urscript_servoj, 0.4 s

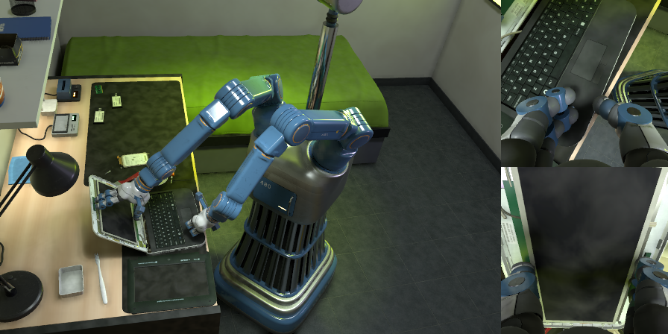R joints -24 67 -54 87 8 6 37, 645 -319 105, 50 -41 -76, 59 -48 65, 115, tips 0 -74 114, 15 72 117, -16 72 117. L joints -27 67 -19 85 51 41 -35, 495 -105 50, -8 -54 -84, -98 20 -4, 19, tips 0 22 116, 15 -20 117, -14 -19 117. Torso joints 137. Camera 1386 570 1324, -65 -37 -67, -56 82 9
servoj([-0.4269, 1.1656, -0.9383, 1.5187, 0.1323, 0.1103, 0.6412]) # right
rq_move(0) # right
set_thumb([0.000, -0.074, 0.114]) # right
set_index([0.015, 0.072, 0.117]) # right
set_middle([-0.016, 0.072, 0.117]) # right
servoj([-0.4667, 1.1741, -0.3302, 1.4914, 0.8956, 0.7190, -0.6148]) # left
rq_move(212) # left
set_thumb([0.000, 0.022, 0.116]) # left
set_index([0.015, -0.020, 0.117]) # left
set_middle([-0.014, -0.019, 0.117]) # left
set_torso([0.137])

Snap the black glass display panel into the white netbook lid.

servoj([-0.4333, 1.1802, -0.9436, 1.5268, 0.1411, 0.0932, 0.6517]) # right
rq_move(19) # right
set_thumb([0.000, -0.068, 0.118]) # right
set_index([0.015, 0.067, 0.119]) # right
set_middle([-0.016, 0.067, 0.119]) # right
servoj([-0.4585, 1.2061, -0.3336, 1.4698, 0.8892, 0.7385, -0.5979]) # left
rq_move(205) # left
set_index([0.015, -0.020, 0.118]) # left
set_middle([-0.036, -0.026, 0.118]) # left
